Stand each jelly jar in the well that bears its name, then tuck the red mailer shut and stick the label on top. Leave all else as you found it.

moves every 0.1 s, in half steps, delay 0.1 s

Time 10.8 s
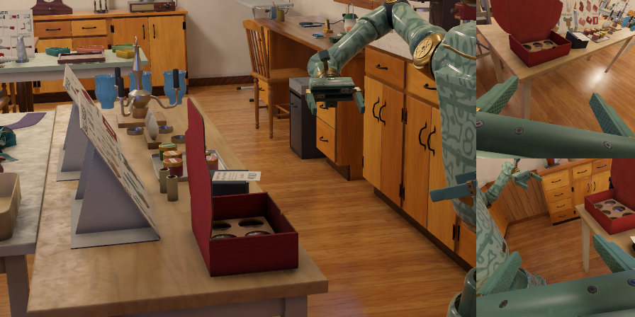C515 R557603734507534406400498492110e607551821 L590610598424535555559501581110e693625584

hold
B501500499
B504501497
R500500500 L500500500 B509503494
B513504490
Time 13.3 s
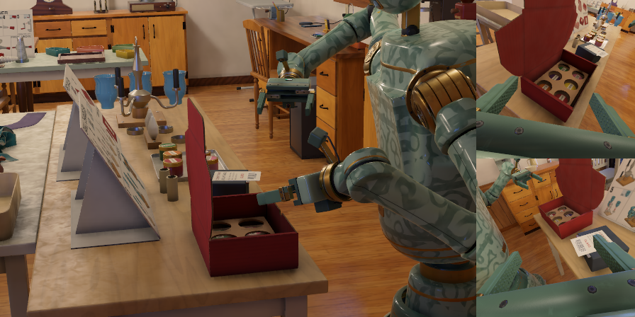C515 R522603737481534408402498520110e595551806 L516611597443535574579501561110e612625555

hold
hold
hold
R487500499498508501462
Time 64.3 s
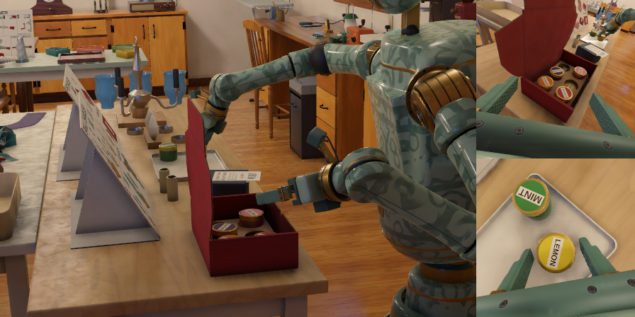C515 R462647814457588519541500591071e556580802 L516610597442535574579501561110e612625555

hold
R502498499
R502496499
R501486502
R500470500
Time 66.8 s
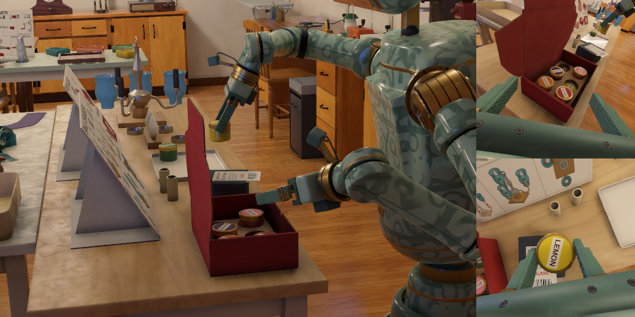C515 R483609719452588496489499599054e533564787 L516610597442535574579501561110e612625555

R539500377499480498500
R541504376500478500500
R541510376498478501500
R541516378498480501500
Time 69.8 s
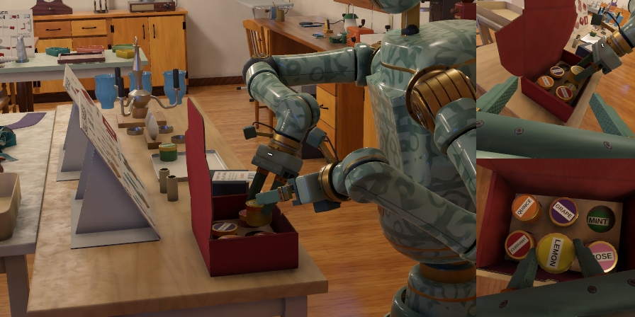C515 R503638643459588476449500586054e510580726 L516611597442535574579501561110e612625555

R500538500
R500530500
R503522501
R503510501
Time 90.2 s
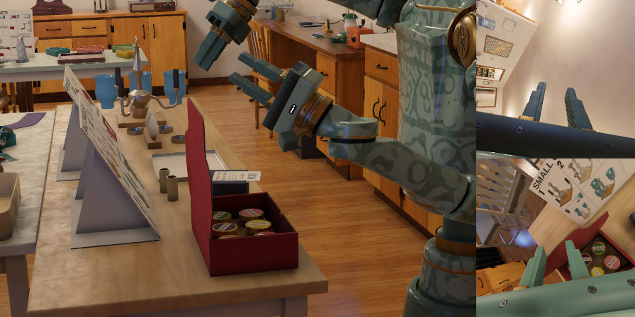C515 R473559661442579481535545582031e530517740 L492549563413455520537414465030e606601552

R461488530484528487500 L443576398517448458500
R464496533486528487500 L455586395518448455500
R468502533487526484500 L466596401521452452500
R472510531488526483500 L473604422528460449500
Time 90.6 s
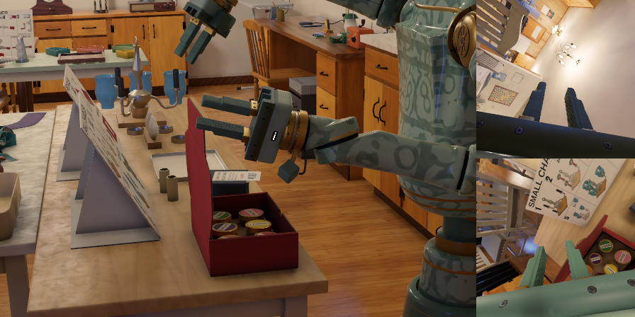C515 R465558668446583483555549568031e530518740 L480566542403483482523410463030e603580537

R476514530488524481500 L479608446536470448500
R481522528489524479500 L483610477543482447500
R486528528491524478500 L485608504548492449500
R489534526492522477500 L489602531548502449500
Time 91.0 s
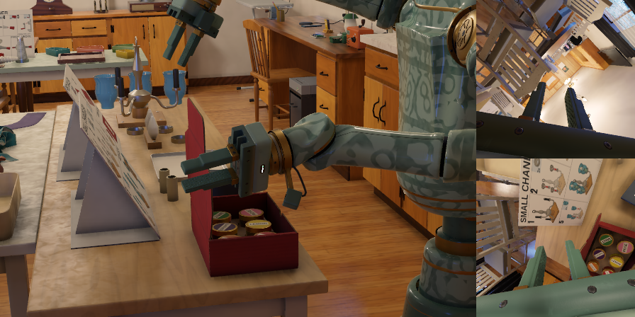C515 R461561673455588484571546554031e529520740 L475586533408520466502416445030e596576536

R493538525492522477500 L493594551548510449500
R501546522493520475500 L500578567546518450500
R505550517493520473500 L505564583544524451500
R509552516495518472500 L511546591540532452500
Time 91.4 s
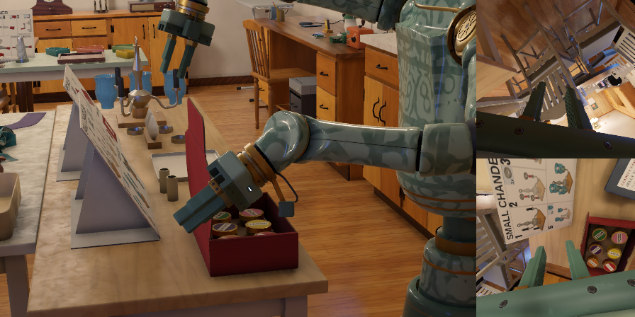C515 R459569678468594485585535538031e527525738 L473606542422561484472444422030e587574537

R511552515497516473500 L515528596538540456500
R513550510498514475500 L520506598534548462500
R516546506497512477500e494520485 L524488596530556468500
R518542506498510479500e494520487 L525470589527560477500
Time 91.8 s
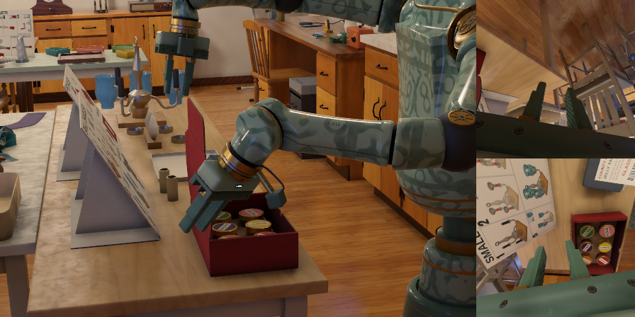C515 R462582681488598484595516525031e525532734 L477612564450583526433483428030e575573542

R519540503498508479500e496520486 L526458582526562485500
R516530502500506485500 L525450568523562492500
R510520502500504489500 L521446554519558498500
R507514501499502492500 L517456539514544503500
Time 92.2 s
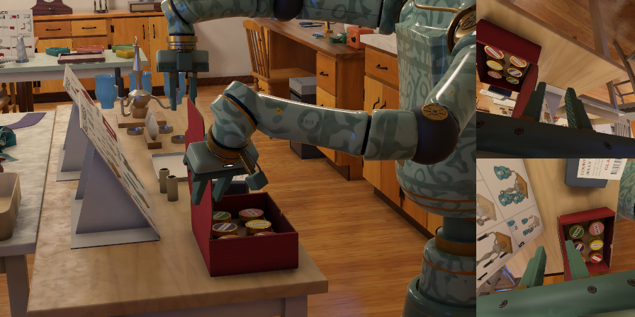C515 R465590682499599483598504520031e525535732 L482603580477579557407499464030e565570547

R507512501499502494500 L510472524510530502500
R506506499 L505486511
L503494503502504499500
L503498501
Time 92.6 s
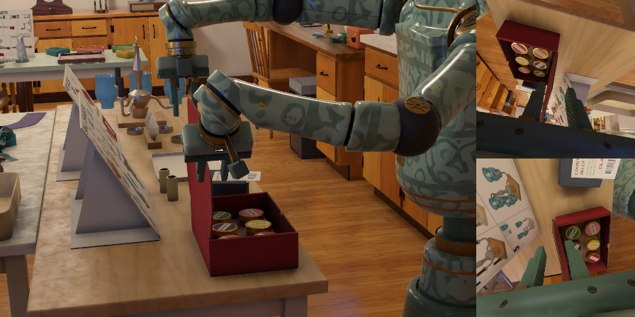C515 R466592682503598483598500519031e524536731 L484598584488576564402500481030e562569549

hold
R501500502
R500506500 L501508506
R501514497 L500516515
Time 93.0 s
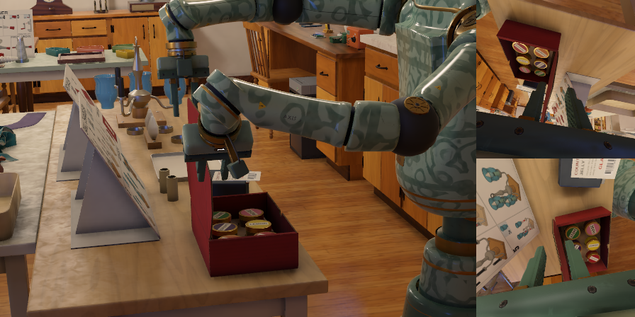C515 R466592682503599483598500518031e524537731 L484599585488575564402500481030e562570549

R501524493 L498528527
R501534493 L497536534
R501538493 L497540534
R502536495 L496536530
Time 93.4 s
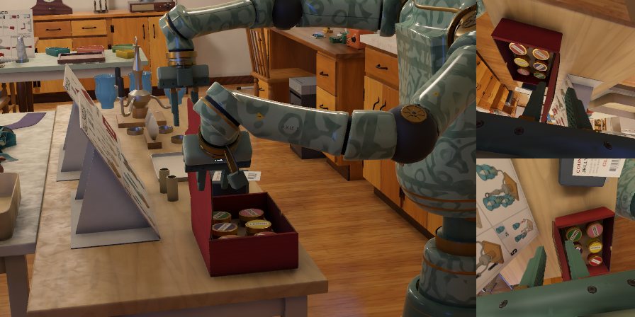C515 R466599680503598483598500518031e524541730 L483606591488575565402500482030e562574551

R502528495 L498528525
R501518497 L499518518
R502508499 L500510511
hold
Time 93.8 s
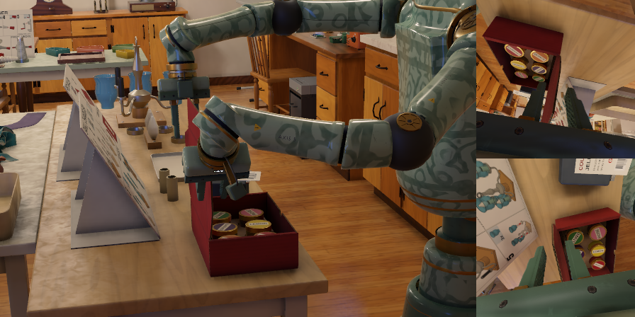C515 R466604680503598483598500518031e524543730 L483610595488575564402500481030e562576553

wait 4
L502498499
L502496499
hold
hold
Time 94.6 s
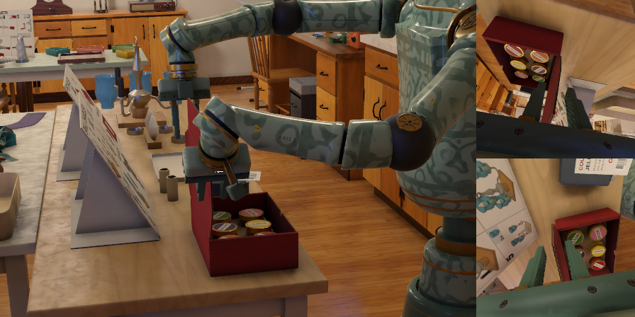C515 R466604680503599483598500518031e524543730 L483610595488575564402500481030e562576553

hold
R500500500500500500469 L500500500500500500470
hold
hold
R502498499
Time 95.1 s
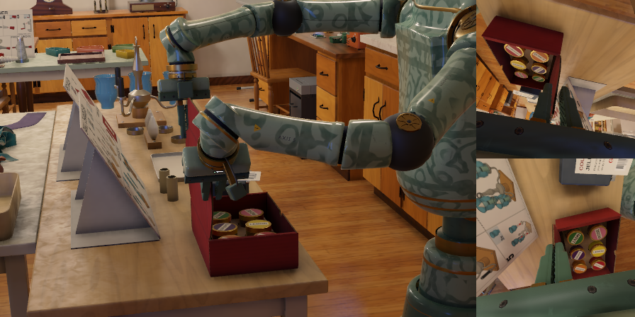C515 R466604680503599483598500518002e524543730 L483610595488575564402500481002e561576553

R504498500500504500500 L503498501500496500500
R506498499500510500500 L505498502500492500500
R511498500500520500500 L511498504500482500500
R517498499500534500500 L516498506500468500500
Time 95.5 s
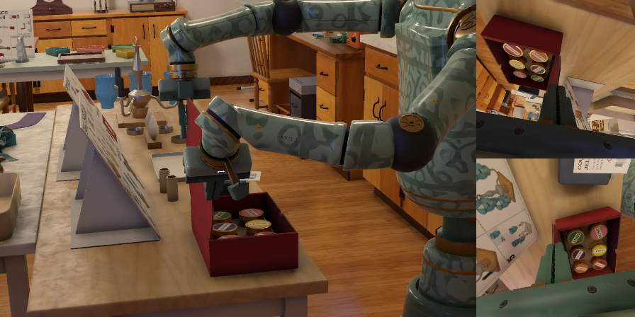C515 R466604680502599483599500513002e524542732 L483610595485576564403500477002e565577551

R523498499500546500500e505474533 L521498508500456500500
R527500497500556500500 L524498511500446500500
R530500494499562498500 L524498516500440500500
R531500491499566498500 L523498518501438497500
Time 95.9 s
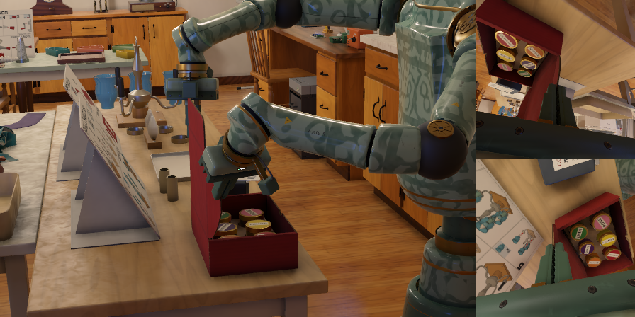C515 R471604680495598483598501478002e525537739 L488611597463575554417499444002e578578543

R528498488499566498500 L520498522501440497500
R526498485501564497500e504462489 L519498524500440500500e513512499
R525500483502564499500 L515500526500440500500e497526514
R523500482500564500500 L512500528502440499500
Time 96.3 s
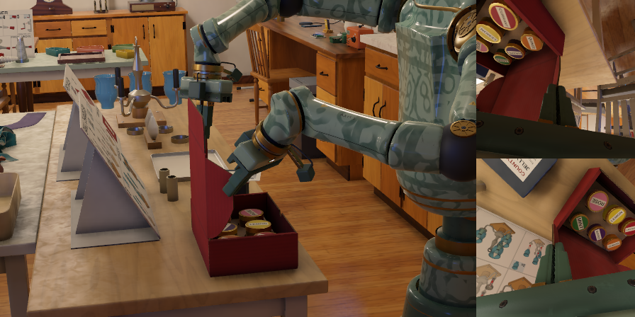C515 R476604677488598487576500435002e526529738 L492611601443575532451499413002e581580542

R524502481497564503500 L510502528501440502500
R528504479495562509500 L511504530501440508500
R537512484493558518500e511460485 L517510530501442517500
R545520489488550529500e506480498 L522516530500448526500
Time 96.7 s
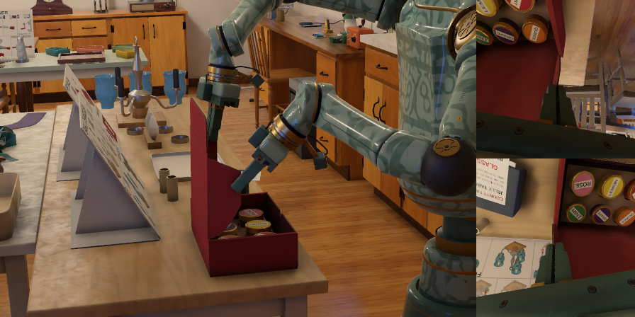C515 R481605673477597492538501408002e528521733 L495611607431572503494499400002e577591552

R550530496486536539500e498508512 L529524527499458538500
R554538503486522543500e491532515 L535532520494472548500
R553548508487510545500e486556513 L539540514490486554500e532520508
R547552508489502546500e481588512 L536546508489494555500e556526504
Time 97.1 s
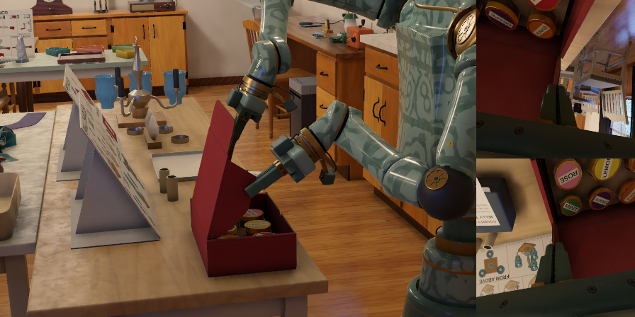C515 R491610672446584491516500401002e527526736 L501617612413546482521501402002e584601558

R540554507488500544500e484620513 L532548504489498550500
R532550504488500542500e492636517 L526546504488500544500
R523542503492500536500e502624514 L519536503491500534500
R516530502495500524500e508590509 L512526503494500522500
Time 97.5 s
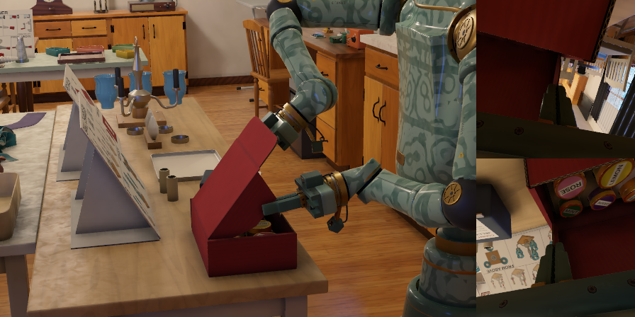C515 R499621673421560486516497401002e525551739 L507626613403509480521503402002e592607561

R509516501498500512500e508548508 L508514503498500510500
L505506502499500503500
L503502501
R503502501
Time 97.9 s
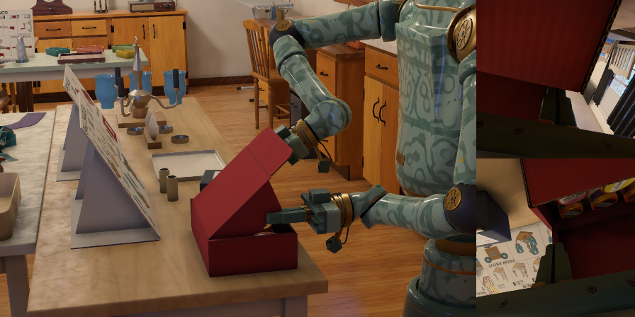C515 R500624673416552485516497401002e526558740 L508629614402501479521503402002e593608563

hold
R503502501502498499540
R502502499501498497540
R500500500502500499533
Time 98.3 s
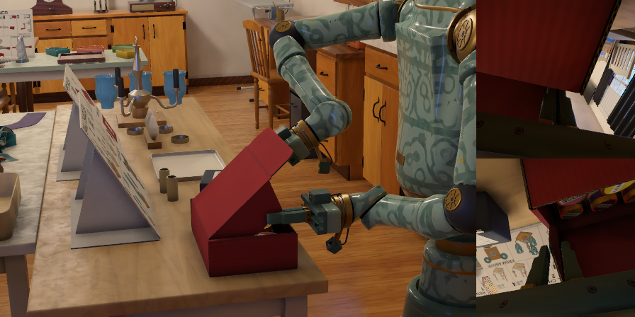C515 R501624673416553484516497401042e526558740 L508629614402500479521503402002e593608563

hold
hold
hold
R506494504500500496500
R516486506501500491500e505504522
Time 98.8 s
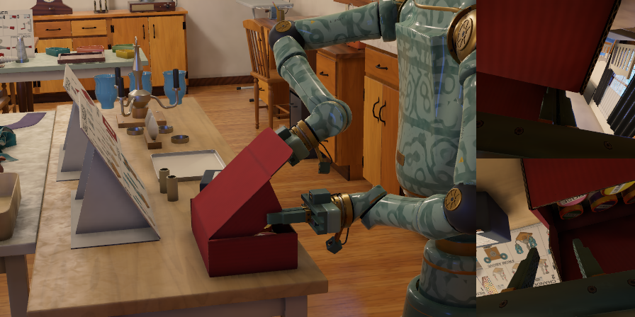C515 R500624673417553485516498401052e526557740 L508629614402500479521503402002e593608563

R523476514503500486500e509508542
R526468526507498480500e511496556
R515460541509494476500e512464564
R498456557512488477500e518432577
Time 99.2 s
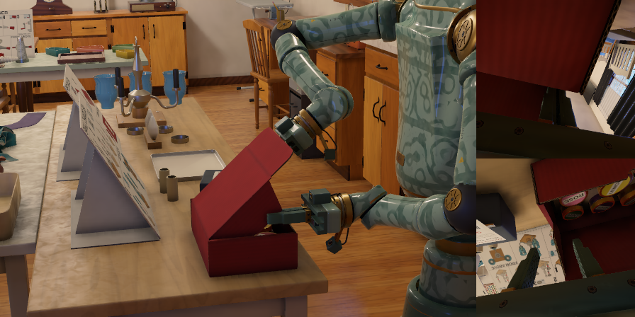C515 R505619677424564486517499401052e528555751 L508629614402501479521503402002e593608563

R486452554516478480500
R481450536520468485500
R476444515525456487500
R471438499530444489500
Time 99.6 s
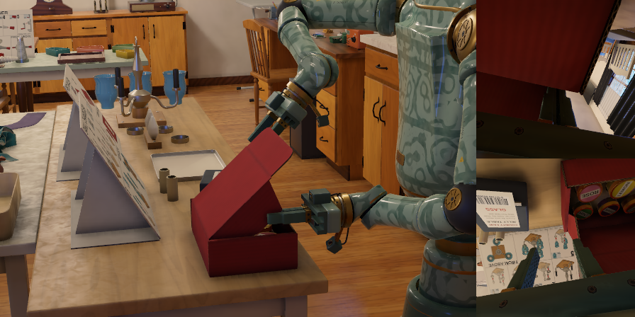C515 R502608686436575481536507407052e534539764 L508629614402501479521503402002e593608563

R476440480535438490500
R483452461537436491500
R493466442537436491500
R502480423539436490500
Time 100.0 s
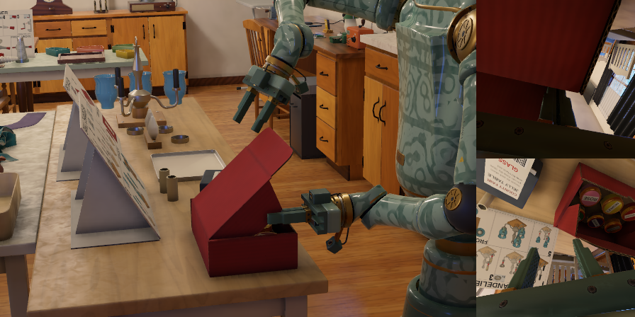C515 R498597681452585476573523436052e534524759 L508629614402501479521503402002e593608563

R508490412542438491500
R508492407542438491500
R511492413538442492500
R510494422534446492500
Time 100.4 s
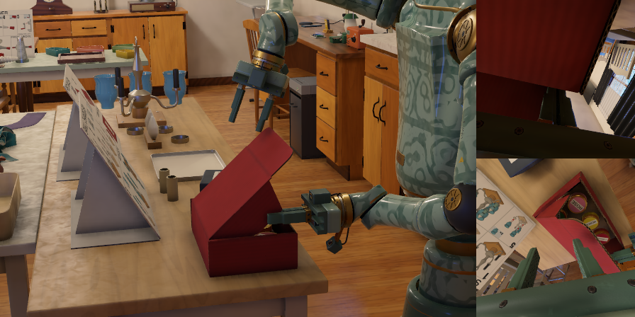C515 R498595662469594485594529483052e528520735 L508629614402501479521503402002e593608563

R512496432528456495500
R517504443520468496500
R522512454512482497500
R526520465506492499500
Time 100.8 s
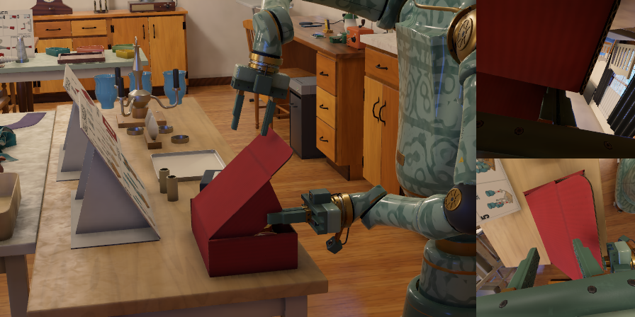C515 R501595648476597495596524516052e528522718 L508629614402501479521503402002e593608563

R529528477
R527534491
R522538499
R516542502 L500498500501500497500
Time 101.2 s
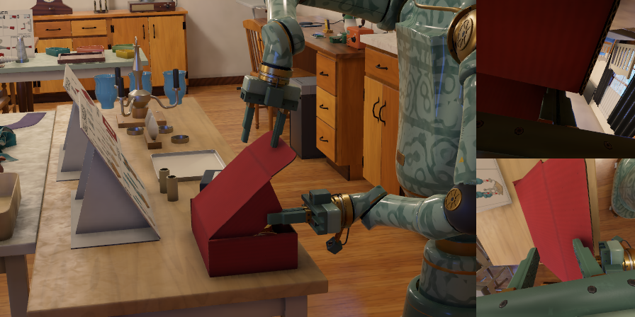C515 R506601644476597496595524518052e528525714 L509629614402500479521503402002e593608563

R506546499 L500496500
R497548499
R488544497
R481542495
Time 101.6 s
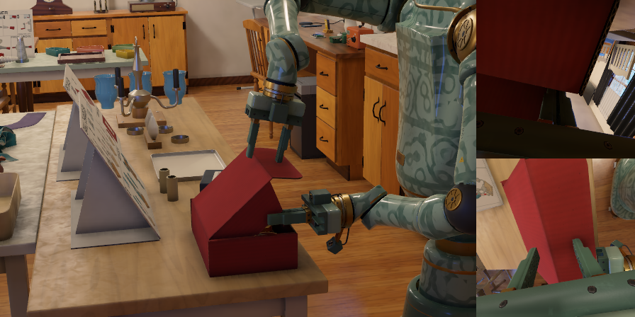C515 R507608644477597496595524518053e527529713 L509629614402501479521503402002e593608563

R475536493
R473530494
R480520498
R487512501
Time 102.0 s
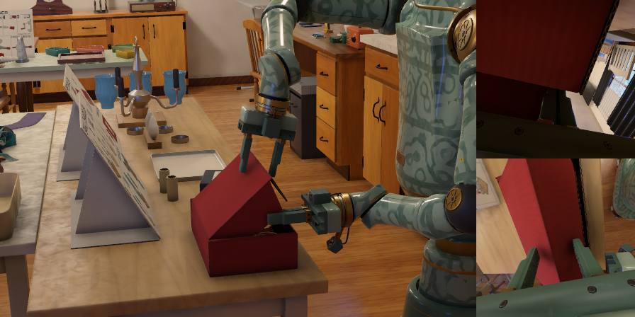C515 R503616643477597496596523518053e526536711 L509629614402502479521503402002e593608563

hold
R496502502499500503500
hold
hold
